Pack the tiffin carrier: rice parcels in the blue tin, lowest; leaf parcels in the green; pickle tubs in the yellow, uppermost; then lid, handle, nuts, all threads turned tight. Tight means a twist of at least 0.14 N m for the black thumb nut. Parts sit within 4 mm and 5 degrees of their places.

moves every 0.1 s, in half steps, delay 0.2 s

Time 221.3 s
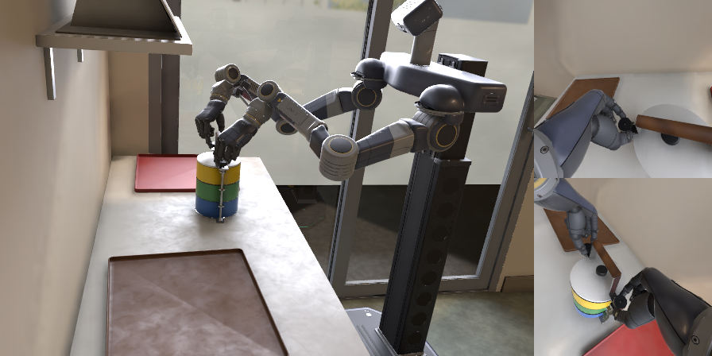C522 R470625632520597484437500423013t515527624i515566626m506543574r490540566l479539559e532617695 L480625591480597516563500577013t514474625i515434626m506457574r490460565l479461559e557600547

R503498500500502500500t500512497i502488496l501500497 L503498500500502500500i500505499
R504498501501536498500t500510497i501490497m500500497r500500497 L502498497500538500500t501494499i500503500m500500497r500500497l501500497
R506500502501582498500t500506499i501494499m500500497r500500497l501501498 L499500494501582498500i500504499m500500497r500500497e537518435
R509498502502600501500t501505499m500500497l500500498 L499498494501600498500t501494499m500500497r500499498l500499498e541508431
R507498501500598503500t502506499i501493498m500500497r500500497l500500498 L499498494502598501500t499493498i501505498m500500497r500499498e533502447
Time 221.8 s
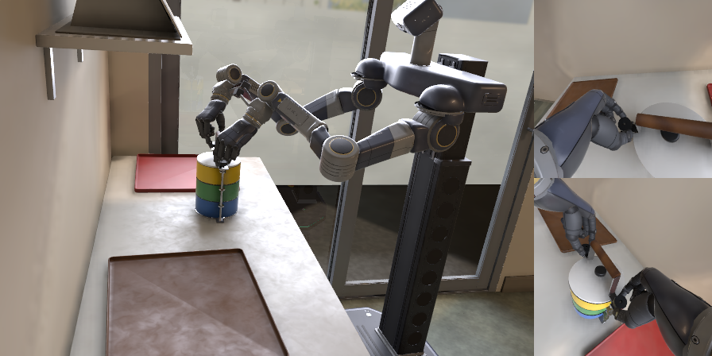C522 R470625632519597482428501430011t514528624i515565625m506544571r490540563l479539557e533619695 L480625592482597518572500569012t515472624i515434625m506456571r490460562l479461556e558601544

R506498499499594502500t502506498i501490497m500500497r500501497l500500498 L497498498502594501500t498492498i501507498m500500497r500499498l500499498
R507498501500592500500t502507498i501489497m500500497l500501498 L496498499502592501500t498491498i501508498m500500497r500499498l500499498
R507498501500590500500t502508498 L497498500502590501500i501508498
R506498499500566500500t501504499i501495499 L500496500503568502500t500495499i501503499
R503498500501530498500t500499500i500501500m500500502r500499501l500499501 L500496500503532502500t500499500i501500500m500500502r500501501l500501501
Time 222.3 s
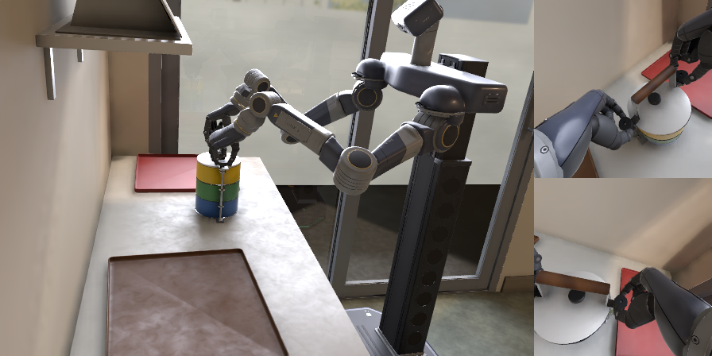C522 R471625632496597474401500514011t515529624i515565625m507544566r490541559l478540553e536625692 L480625591505597525599499487011t516472624i515435625m506456566r490459559l479460553e565602533

R502498501501484498500t500498500i500502500m500500502e499494514 L503498500500484500500t500501500i500499500m500500502
R500498500500440500500t500497500i500503500 L506498499500440500500t499502500i499497500
R499498502500416500500i500502500 L507498501499416502500
R499498502500408500500 L508498503500410500500i500498500
R497498500500406500500i500501500m500500501r500500501l501500501 L506498502500408500500
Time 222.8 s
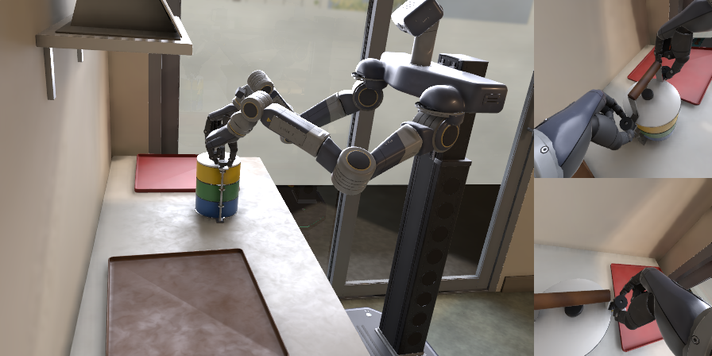C522 R471625632494597475403500523014t514526624i516568626m507544567r490540559l478540554e535624690 L480625591506597525598499478014t517474625i515433625m506456567r490460559l478460554e565603533

R496498499498402499500m500500504r500500502l501499502 L506500502500402500500t500502500i500501500m500500502r500500502l500500502
R497498498498394499500t501499501m500500505l501499503 L505500504498396499500t499502499i500500501m500501503r500499503l501500504
R500496497497410500500m500500504r500500502 L505500504498412499500t499502500m500501504r500500504e457474568
R500496497496454502500r500500502l500500502 L506498502497454500500i500499500r500500504l501501502
Ri499500500m500500502r500500502l500500502 Lm500500502r500500502l500500502
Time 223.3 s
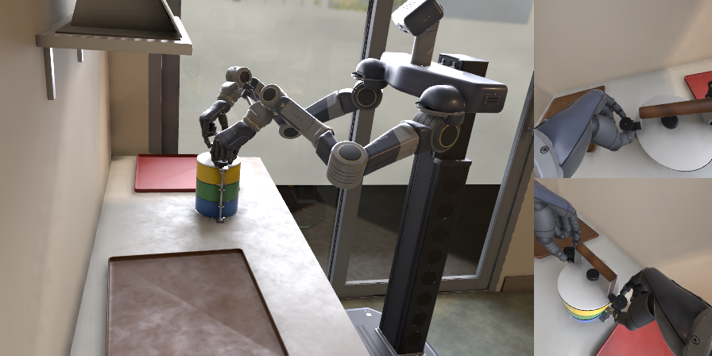C522 R471625632517597481422502437017t514525624i516570626m507543571r490540561l479539556e533619696 L480625591484597521578499563016t516476625i515431625m506457569r490459561l478460556e559601541

Rr500500502 L506498499500498500500m500500502r500500502l500500502
Rr500500502
Rl500501501 Lm500499502
Rr500501501
Rr500501501l500500501
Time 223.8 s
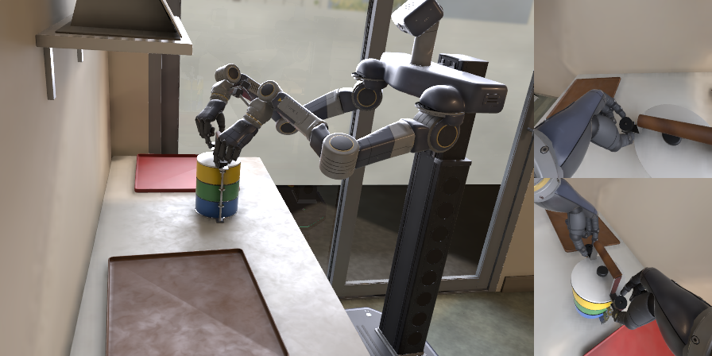C522 R470625632520597484437500422017t515524625i515570626m507543574r490540564l479539558e532617695 L481625591479597516563500578017t516477625i515430625m506458573r490460565l479461559e557598546

hold
hold
hold
R504500498 L501498498
hold
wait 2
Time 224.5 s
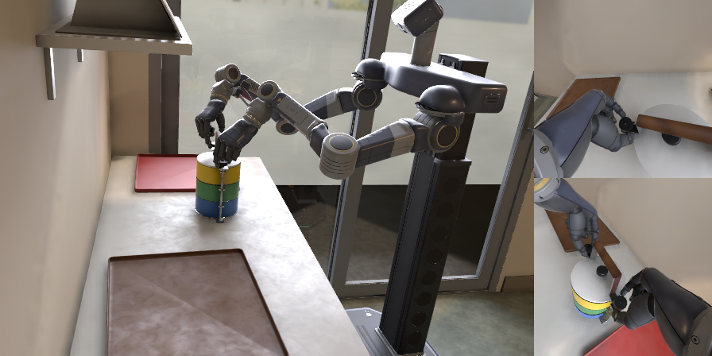C522 R470625632520597483437500423017t515524625i515570626m507543574r490540566l479539560e532617695 L480625591480597516563500578018t516477625i515430625m506457574r490460566l479461559e556598546

Ri500499500 Lt500499500i500501500
R504498501t500506500i500495500 L503500500500502500500t500495500i500504500
Ri500494500 Lt500494500i500505500
R503500500t500506500i500494500 Lt499494500i500505500
Rt500503499i500497499 Lt499499500i500501500
Rt500507498i501493498m500500499r500500499l500500499 Lt500495499i501505499
Rt501511497i502489497m500500497r500500497l501500497 Lt500490497i501509497m500500497r500500497l500500498
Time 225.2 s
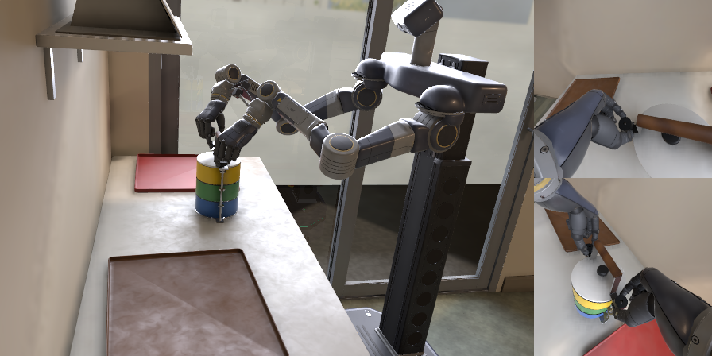C522 R471625632520597483437500423012t515528625i515566626m507543574r490540566l479539560e532617695 L480625591480597516564500577013t515473625i515433626m506457574r490460566l479461559e557598546

R503498500500508500500t501513497i502488497 L502498497500506500500t500487496i501512497
R504498501500548500500m500500497r500500497l501501497e516520515 L501498496501546498500i501511497m500500497r500500497l501500497
R506500502502588501500m500500497r500500497l501501497 L498498496501588498500m500500497r500500497
R509498502502600501500m500500497r500500497 L499498494502600501500i502511497m500500497l501499498e542516436
R507498501500596500500i501488496m500500497r500500497l500500498 L499498494502598501500m500500497r500500497l500500498
R506498499500592500500 L497498498502594501500e520506475
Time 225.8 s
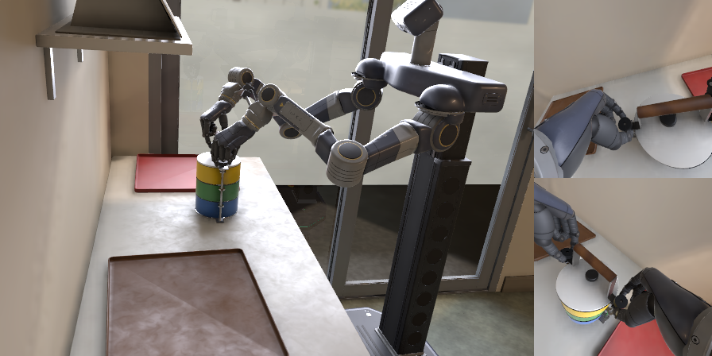C522 R471625632511597477410500457010t515529625i515565626m507544569r490540561l479540555e535621697 L480625591490597523590499543011t516472624i515434625m507456570r491460561l479461556e561600539

R506498499500592500500m500500497r500501497l500500498 L497498498502592501500t500488497m500500497r499500497l500500498
R507498501500588500500t501510497i501489497r500500498 L498496499502588501500t500489498i501509498
R506498499500560500500t501504499i501495499m500500499r499500500l500501500 L498496499503560502500t500495499i500504499m500500499r500500499
Rt500499500i500501500m500500502r500500502l500500501 Lt499500500i500499500m500500502r501500502l500500501
R502498501500474500500t500498500i500502500e502500520 L504498498499476502500t499501500i500498500
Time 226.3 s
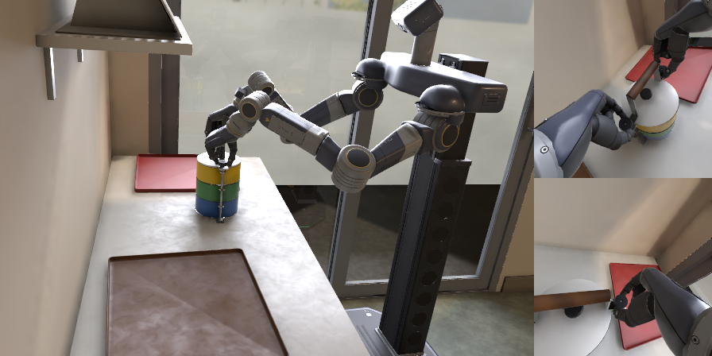C522 R471625632490597476408500539010t515529625i515566625m507544565r491541558l479540552e534624689 L480625591511597523592499462012t516472625i515435625m507456566r490460558l479460553e564602534

R499498502500432500500t500497500i500503500 L506498499497434500500t499502500i500498500r500500501e514510485
R499498502500412500500 L507498501500414500500
R499498502500408500500t500497500m500500501r500500501l500500501 L506500502502408501500m500500501r500500501l500500501
R497498500500406500500m500500503r500500502l500500502 L506500502500406500500m500500502r500500503l501501502
R496498499497400500500t500499500i500499500 L505498504500402500500t499501500m500499503r499500504l501501503e463474545
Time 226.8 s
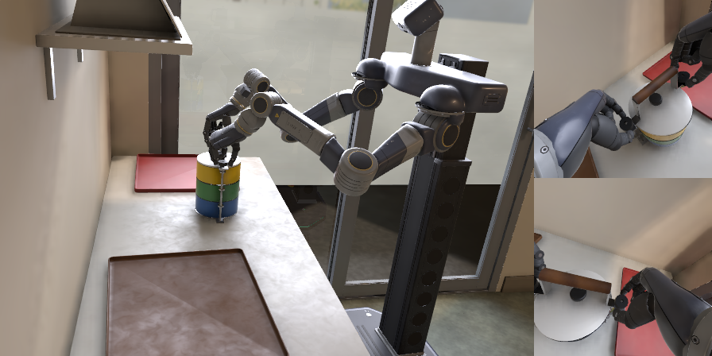C522 R471625632502597475400501495016t515526625i515570626m507544567r491541560l479540554e536624694 L480625591499597526600499506015t516475625i515432625m507456568r491460560l479460554e566603533

R497498498497394500500t500502500m499500505r499500504l500499504 L506498505498396499500t499497500m499500505r499500504l500500504
R497494498496420502500t500506500i500495500m499500505r499500505l500499504 L506498502497418500500t499493500i500505500m499500505r499500504l500500503
R500494497496462502500t500506500i500494500 L505498504497462500500
Rt500501500i500494500r500500502 Lt500499499i500505500r500500501
Rt500504499i500497499 Lt501495498i500502499
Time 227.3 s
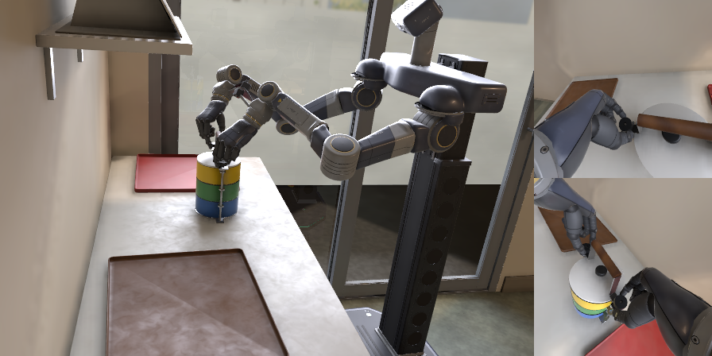C522 R470625632520597484436500423013t515527625i515567626m506543574r490540565l478539559e532617696 L480625591480597516564500577012t514473625i515434626m506457574r490460565l479461559e557599545

Rt500508498i501493498m500500498r500500499l501501499 Lt502490498i501507498m500500499r500500499l500500499
Rt501513497i502489497m500500497r500500497l501501497 Lt502485497i501510497m500500497r500500497l500500497
R504498501500530500500t501514496i502489497m500500497 L502498497501528498500t502485496i501511497l501500497
R506498502501576498500i502488496m500500497r500500497l501500497 L499500494501574498500t502486496m500500497r500500497e535514439
R506498502502598501500t501510498i501491498m500500497r500500497 L498500496502598501500m500500497r500500497l501499497
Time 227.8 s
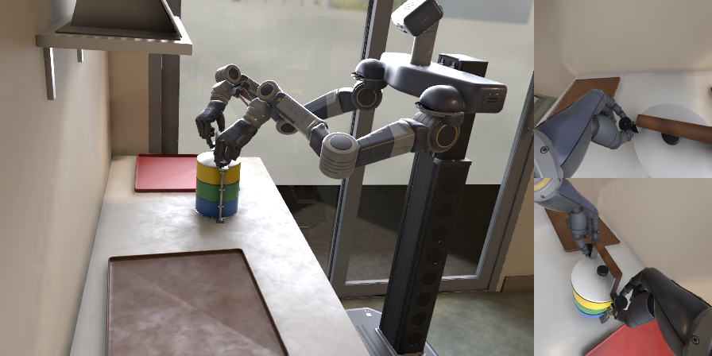C522 R471625632520597483434500425012t515528625i515565626m506543572r490541564l479540557e532617695 L480625592481597516566500575010t514471625i515435625m506456572r490460564l479461557e556598546

R507498501502598501500t502510498i501489497m500500497l500500498 L498500496502600501500t500487496m500500497e539508444
R507498501500594500500t503511498i501488497m500500497r500500497l500500498 L497498498502596501500m500500497r500500497l500500498
R506498499500592500500t503511497i501487496m500500497l500500498e489498469 L496498499502592501500m500500497r500499497l500500498
R506498499500590500500m500500497r500501497l500501498 L497498500502590501500
R506498499500572500500t502506498i501493498m500500499r500500499l500500499 L497498500502574501500t499493498i501506498r500500499
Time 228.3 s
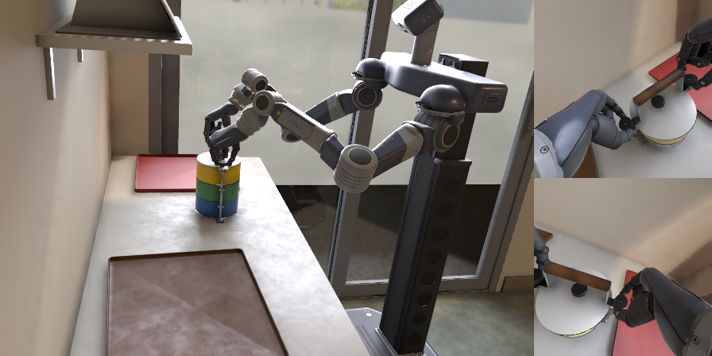C522 R471625632499597474400500502010t514529625i516566626m506544568r490540560l479540554e536624695 L480625591501597525600499498010t516471625i515435625m506456568r490460560l479460554e565601532

R504498498500538500500t500501500i501500500m500500502r500500501l500500501 L500498500502540501500t500499500i500501500m500500501r500501501l500500501
R503498500500494500500t500499500i501502500m500500502 L503498500502496501500t500501500i500498500m500500502
R502498501501448498500t500498500i500503500e509504535 L506498499500450500500t500502500i500497500r500500501e511524496
R499498502501420498500t500497500i500503500 L507498501500420500500t500502500i500497500r500500501
R498498503500408500500 L506498502500408500500
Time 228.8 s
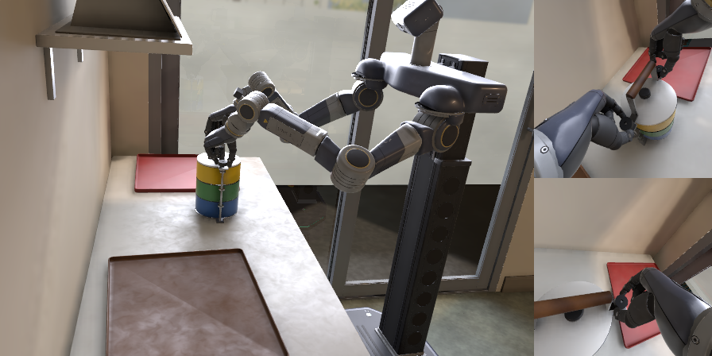C522 R471625632491597476406500534013t514528625i516568626m506544567r490541560l478540554e534623688 L480625591509597524594499466013t517473625i515434625m506456568r490461559l478460554e564602534

R497500500499404502500t500498500i499500500m500500501r500500501l500500501 L506500502500404500500t500501500
R496500499497400500500m500500504r500500503l500500502 L508500503500400500500t499501500m500500502r500500502l500500502
R497498498498394499500t501499500m500500505r500500504 L505500504498394499500m500501503l501501503
R498496499497406500500t501506500i500494500m500500505r500500505l501499505 L505498504497408500500t499494499i500504500m500500506r500499506l501501505
R500496497496448502500t501505500e482470494 L505498504497450500500t499498499
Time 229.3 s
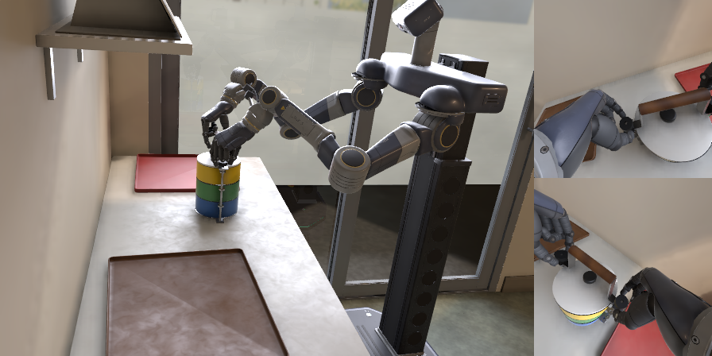C522 R471626632514597479415501448017t514525624i515570626m506543570r490540562l478540555e535622697 L480625591487597523585499553016t516475625i515431625m506456569r490461561l478460555e562604538

R502496497t500505500i500494500 Li500505500
Rt500502499i500497499 L505498496500498500500t500498500i500501500
Rt501507498i501493498m500500499r500500499l500500499 L504498498t501492499i501505499m500500499r500500499l500499499
Rt502511497i502489497m500500497r500500497l500500497 Lt501488497i501509497m500500497r500500497l500500497
R503498500500518500500t502513497i502489497l501500497 L501500498500518500500t500487497i501510497
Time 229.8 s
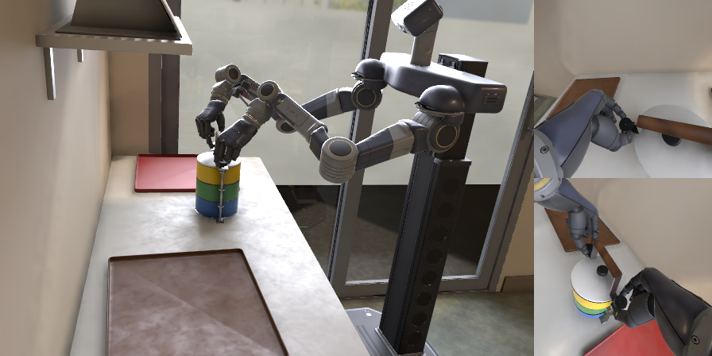C522 R471625632520597483437500423012t514527625i515565626m506543574r490540566l479539560e532616697 L480625591480597516563500577013t515474624i515434626m506456574r490460566l479461559e557602547

R506498502503560500500i501489497m500500497r500500497 L500500497501560498500t500487497i501510497m500500497r500500497l501500497e526508450
R509498502503594500500m500500497r500500497l501501497 L499500494501594498500t501488497m500500497r500500497
R507498501499600502500m500500497 L499500494500600500500m500500497l501499498e538510441
R507498501499596502500m500500497r500500497l500500498 L500498497502596501500m500500497r500500497l500500498
R507498501500592500500i502488497m500500497r500500497l500500498 L498498499502594501500e515502481
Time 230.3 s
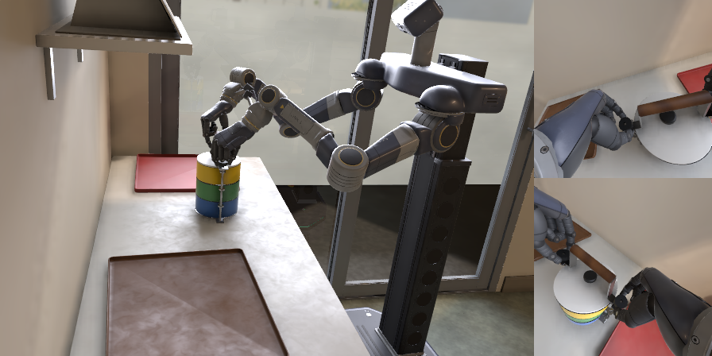C522 R471625632510597477407500462010t514529624i515565626m506544569r490540561l479540555e535621699 L480625591491597524592499538011t516472624i515435625m506456570r490460562l479461555e562603539

R507498498500590500500 L498498499502592501500t499488497m500500497r500500497l500500498
R507498498500582500500t501508498i501491498 L498498499502582501500t499492498i501507498m500500498
R506498499501550498500t500502499i500498499m500500501r500500501l500500501 L500498500502550501500t500498500i501502500m500500501r500500501l500500501
R503498500501508498500t500499500i499501500 L503498500502508501500t500501500i500499500
R502498501501460498500t501498500i500502500 L506498499500462500500t500502500i500498500
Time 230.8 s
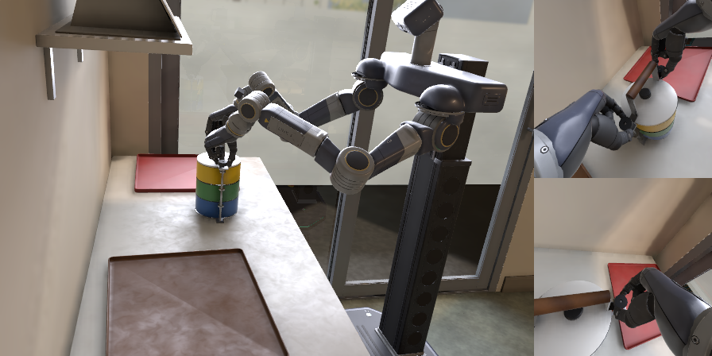C522 R471625632489596476409500541010t514529624i515566626m507544566r490540558l479540553e534622690 L480625591511597523591499460011t516472624i515435625m507456566r491460558l479460552e564603535

R499498502501426498500t501497500i500503500e513506548 L506500499500426500500t500502500i500497500
R499498502500412500500t500496500i500503500 L507498501500410500500i500498500
R497498500500406500500 L508498503500408500500t500502500m500500502r500500502l500500501
R497500500500404500500m500500501r500500501 L505498504500406500500t499501500m500501503l500500502
R497500498497400500500m500499503r500500502l500500502 L505500504500400500500t499501500m500501503r500500502l501501502
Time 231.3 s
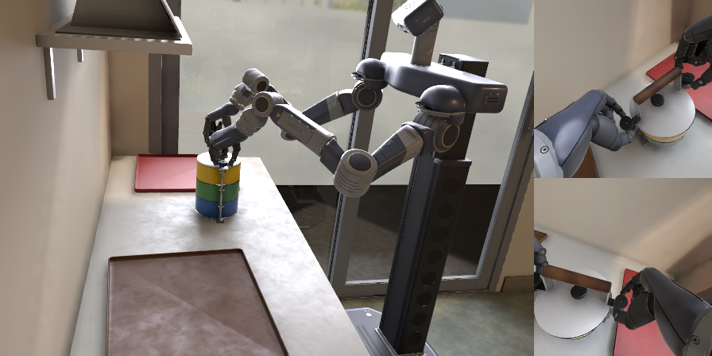C522 R471625632501597475400500498016t515525624i515569626m507544567r491540560l479540554e535623696 L480625591500597526600499503016t517475625i515431625m506456568r491460560l479461554e565604533

R498498496497398500500m500499504l500500503 L505500504498398499500t499501500i500499500m500501503r500500502l501501502
R500496497497430500500r500500502l500500503 L506498502497430500500m500500502l500500502
R501496498497474500500m500500502r500500502l500500503 L504498501m500500502r499500502l500500502
Rm500500502r500500502 Lt499500500m500499502r499500502
Rm500500502r500500502l500500502 Ll500500502
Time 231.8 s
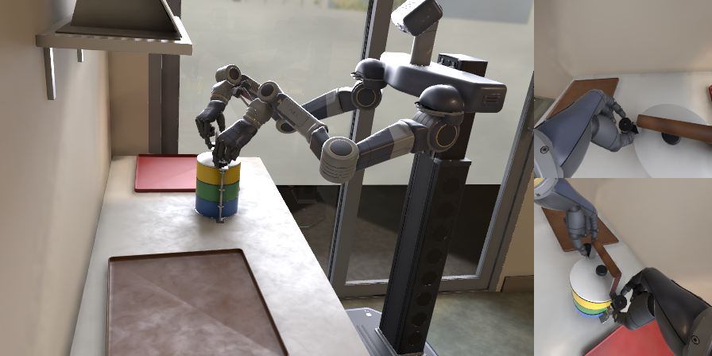C522 R470626632520597484436500423018t514524624i515570626m507542571r491540562l479540557e532616697 L480625591480597516564500577017t516476625i515430625m507457572r491460563l479461557e557601546

Rr500500502 Lr500500502
Rm500501502r500500502 Lr500500501
hold
hold
R503498500t500501500i500499499 L503498500t500499500
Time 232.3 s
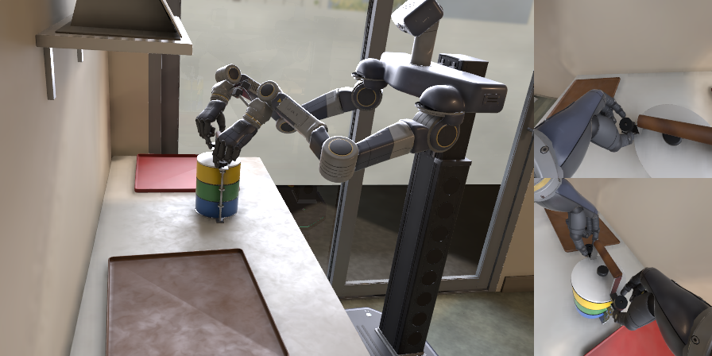C522 R471625632520597483436500423018t514524624i515570626m507543573r491540565l478540559e532616696 L480625591480597516564500577018t515476625i515430625m507457574r490460566l479461560e557601547

R503498502500502500500t500504500i500494499 L502500501500502500500t500495500i500504500
Rt500505500i500494500 Lt500495500
Rt500505500 Lt500498500i500505500
Rt500501500i500501500 Lt500501500i500505500
R503500500t501503499i501495498 Lt500499500i499500500
Rt501508498i502490497m500500497r499501498l501500498 Lt500493499i500503499
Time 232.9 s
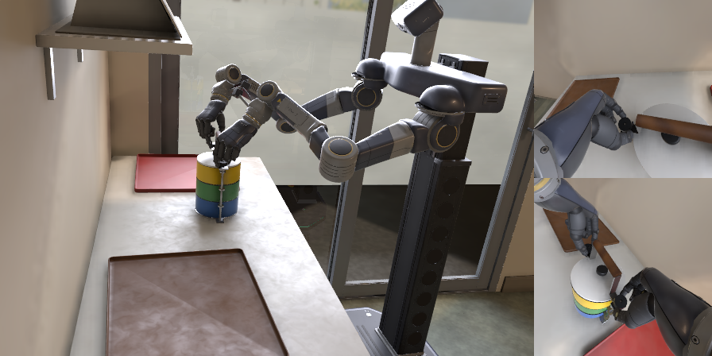C522 R471625632520596483436500423013t514527625i515567626m507543574r491540566l478540559e532616697 L480625591480597516564500576013t515474625i515434626m507457574r490460566l479461560e557601547

Rt501511497i502487497r500500497 Lt501488497i501507498m500500497r500500497l500499498
Rm500500497r500500497l501500497 L503498500t502486496i502510497l501500497
R503498500502508501500m500500497r500500497 L503498500500508500500m500500497r500500497l501499497
R504500501502548501500m500500497r500500497l500500498 L500498497501546498500t501488497i501510497m500500497r500500497l501499497e521506460
R508500503500588500500m500500497r500500497l500500498 L498498496503588500500t501489497m500500497r500500497
R509498502500600500500m500500497r500500497l500500498e519528508 L499498494502600501500m500500497r500500497l500500498e541512433
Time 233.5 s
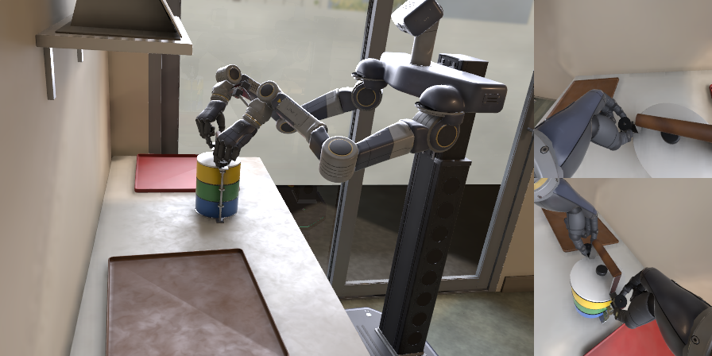C522 R471625632519597483434500425011t515528624i515566625m507543570r490540562l479540556e532616697 L480625592481597516566500575011t515472624i516435625m507456571r490460563l479461557e557601547

R508498499500596500500e505512491 L498498496502596501500m500500497r500499497l500500498
R507500501500592500500t503509498m500500497r500501498l500501498 L497498498502594501500
R506500499500590500500 L497496498502592501500t499489497m500500497r500499498l500499498
R506498499500588500500t503508498i501490497 L497496500502588501500t499490498i502508498
R504498498500560500500t500504499i500496499m500500501 L497496500503560502500t499496499i500503499m500500499l501500500e485488516
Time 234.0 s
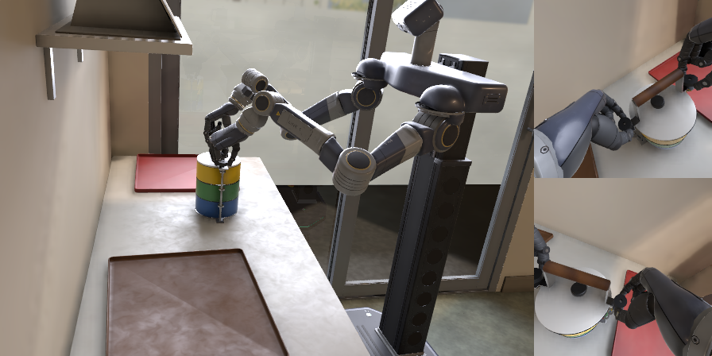C522 R471626633499597474400500502011t514529624i516566625m507543566r490540558l479540553e536623697 L480626591502597525600499498011t516472624i515436625m507456566r490459559l479460553e565604534

Rt499500500i500501500r500499501l500499501 Lt500501500i500499500m500500502r500500501l500501501
R502498501501476498500t500499500i500503500e501496518 L503498500500476500500t500501500i500498500e506510495
R499498502501434498500 L506498499498434499500t500501500i500498500
R499498502500412500500t500499500 L507498501500414500500
R499498502500406500500 L508498503499408502500
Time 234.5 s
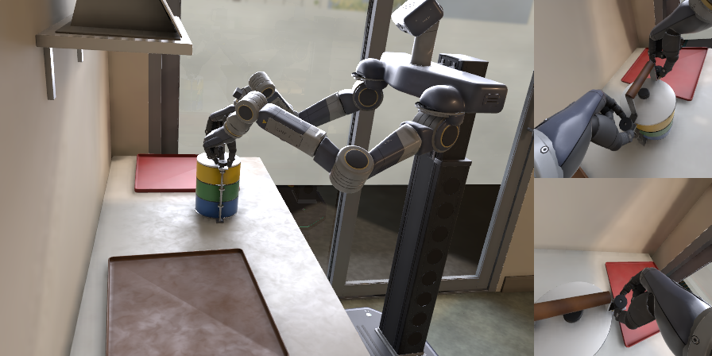C522 R471625632491597476407500536013t513527624i515568625m507543566r491540558l478540553e533622691 L480625591510597524593500464014t517474625i515434625m507456566r490459558l478460553e564603535

R497500500500406500500t500499500m500500503r500500502l500500502e502488530 L508500503500406500500
R497498498497402500500m500500504 L506500502500402500500
R497498498497394500500t502500500m499500506r500500504l501499504 L506500502498394499500t499498500i500499501m500500503r500501502l501500502
R500496497497418500500t502504500m499500506r499500506l501499505 L505498504498418499500t499494500i500503501m499500508r500501507l501501506
R501496498497462500500t501504500i500501500 L503498502497462500500
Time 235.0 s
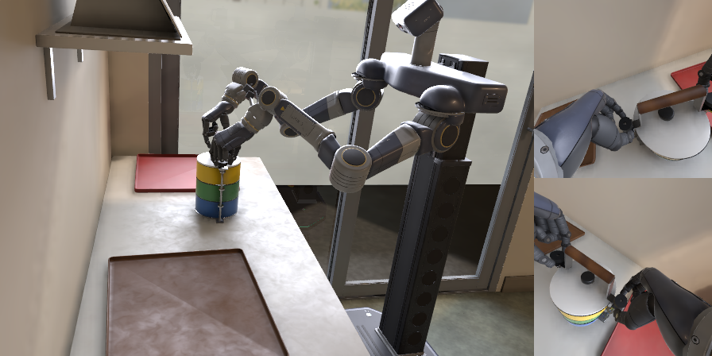C522 R471626632513597478412501452015t514526624i515569625m507543568r491540560l478540555e535620700 L480625591488597523588500548015t517475625i515433625m507456566r490459559l478460553e562602538

Rt500504500 Lt499497500i500506500l500500504
R505496496t500499500 Lt500496499i500505499m500500501
Rt500503499i500495499r500501499l500500499 Lt500491497i501509497m500500498r500499499l500500499
Rt501507498i501491498m500500497r500500497l500500498 Lt501487496i502512496m500500497r500500497l501500497
Rt501510498i501489498l501500497 Lt500491497i501508497m500500497
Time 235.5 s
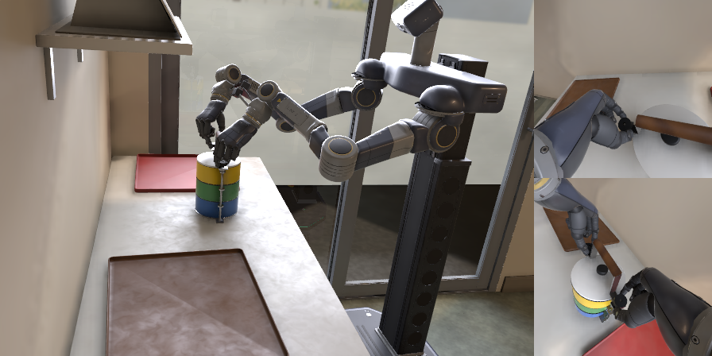C522 R471625632520597484436500423013t515529624i515570625m506543574r490540566l479539560e532615698 L480625591480597516564501577012t516472625i515434626m506456574r490460566l479461559e557600547

Rt501510498m500500497r500500497 Lt500494499i501505499m500500497r500500497l501500497
R503500500500530500500m500500497r500500497l501501497 L502498497501530498500m500500497r500500497e515498468
R506500502502574501500t501511497i501491497m500500497r500500497 L501498496501576498500m500500497l500499498
R507498501502598501500i501491498m500500497r500500497l500500498 L501498496502598501500t500493498i501507498m500500497r500499498
R507500501500600500500m500500497r500501497l500500498 L500500497502598501500t499492498i501508498m500500497l500499498e537508445
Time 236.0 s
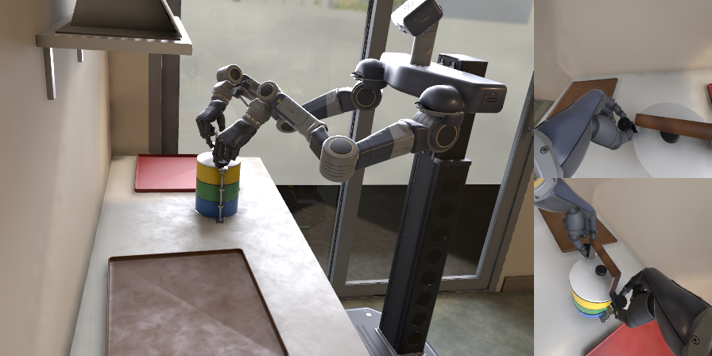C522 R471625632519596482429500430010t515530624i516566625m506543570r490540562l479539556e533617698 L480625592483597518571500571011t516471625i515434626m506456570r490460561l479461555e558600545

R506500499500594500500 L497500498502596501500t499491497i501510497m500500497r500499498
R506500499500592500500i501490497m500500497r500501498l500501498 L497498498502592501500t499490497i501511497m500500497r499499498l500499498
R506500499500590500500e478488453 L496498499503590500500t499489497i501512497m500499498r499499498
R503498500502572501500t501505499i500494499m500500499 L497498500502574501500t499494499i501506499r500500499
R502498501502538501500t500501500i500499500m500500502r500500501l500499501 L500496500502540501500t500499500i501500500m500500501r501501501l500501501
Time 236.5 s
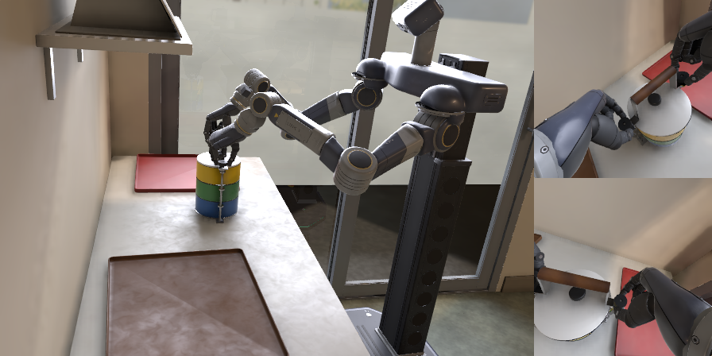C522 R471625632497597474401500512009t515530624i516567625m506543565r490541558l479540553e535622695 L480625591504597525599499488011t517471624i515434625m506456565r490459558l479459553e565603533

R502498501500496500500t500499500i500502500m500500502 L501498498502494501500t500501500i500498500
R500500503501450498500t500499500i500502500 L506498499500448500500t500502500i500497500r500500501e512530497
R498500503501418498500 L507498501500420500500i500497500m500500501
R498498503500406500500 L506498502499408502500
R497498500497404500500e507492536 L506500502497404500500t499501500m500501504r500500502l500500502
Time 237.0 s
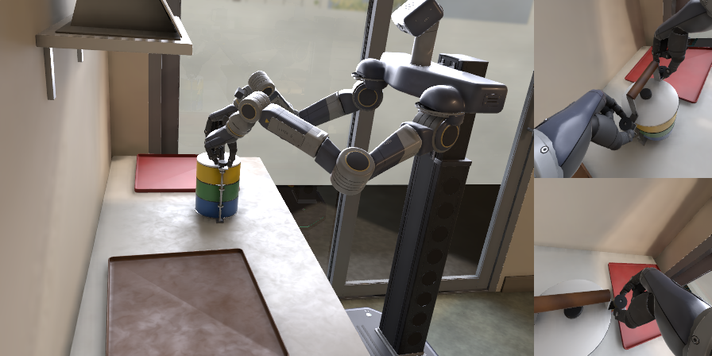C522 R471626632493597476404500528012t515528624i516568625m506543566r490541558l478539553e534621693 L480625591508597525596499473014t517473625i515433625m506456565r491459559l478460553e564605535

R497498498497400500500t500501499 L506500502500400500500m500501505l500500503
R497498498497394500500 L506498502500396500500i500501500m500500505l500500503
R498496496497406500500t501504500i500496500m500500508r500499508l501500506 L505498504497408500500t498494500i499505500m500500506r499501506l501501505
R501494496496448502500t500500501 L503498502497448500500
Rt500499500i500499500 Lt499499500i500505500
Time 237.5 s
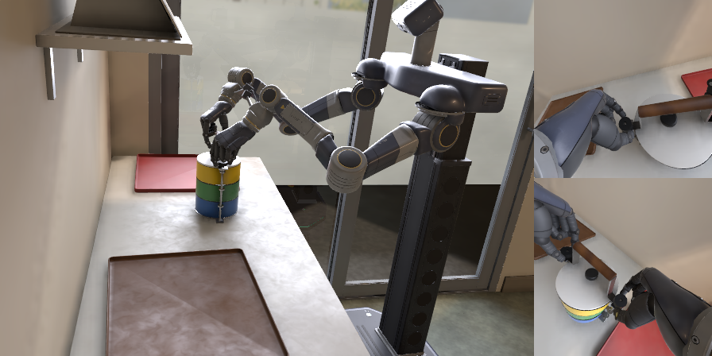C522 R471626633516597480420501440013t515528624i515569625m506543566r490541558l478539553e534618700 L480625591485596521580499560016t516475625i516431625m506457570r491459561l478460556e560604542

Rt500504499i501496499m500501501r500501500l500500501 Lt501496499i501503499
R504498498500500500500t500509497i501491497m500500497r500500497l500500498 Lt501491497i501507498m500500498r500499498l500500498
R503498500t501508498 Lt501486496i501510497m500500497r500500497
R503498500500518500500t501504499i500496499m500500497r500500497l501500497 L503498500500516500500i501511497m500500497l501500497
R504498501502558501500t501502500i500497500m500500497r500500497 L501498496501558498500m500500497r500500497l501499497e524508453
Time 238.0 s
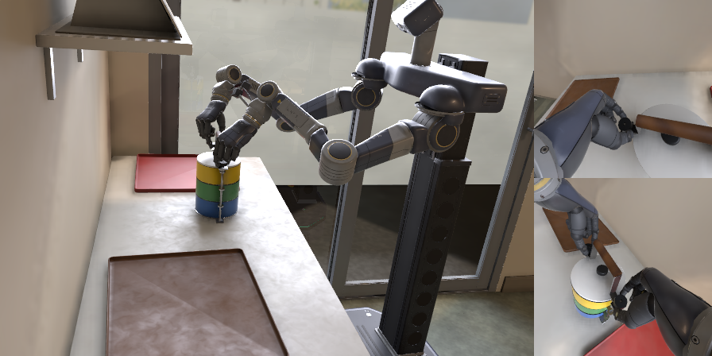C522 R471626632520597483436500423012t515528624i516567625m506543573r490540565l479539559e532615698 L480625591480597516564500577012t515473625i515434625m506457574r490460566l479461560e557603548

R506498502503590500500m500500497r500500497l500501498 L501498496501592498500m500500497r500500497
R508498499500600500500t501504499m500500497r500501498l500501498 L499498494502600501500m500500497r500500497l500500498
R508498499500598500500t501505499i501495499r500501498 L498498496502598501500m500500497r500500497l500500498e527510462
R507498498500596500500t501505499i501494498m500501498r500501498l500501498 L497498498502596501500e513494477
R506500499500594500500t502506499i501492498m500501498r500501498 L497498500502596501500t499487497m500500497r500499497l500499498
